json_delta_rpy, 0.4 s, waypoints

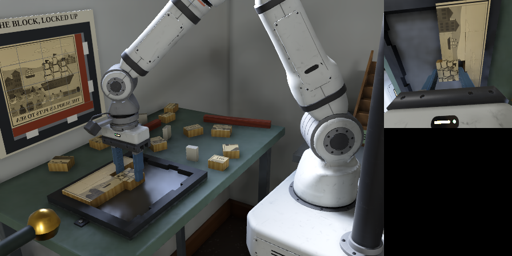R 431 286 34, 0 0 -100, 100 9 0, 50. Base. Camera -201 803 461, 60 -71 -37, -78 -63 -4

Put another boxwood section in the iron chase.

{"arm": {"position": {"x": -0.4, "y": 0.0, "z": -0.2}, "grip": 0.59}, "base": {"forward": -0.1, "left": 0.0, "turn_left": 0.0}}
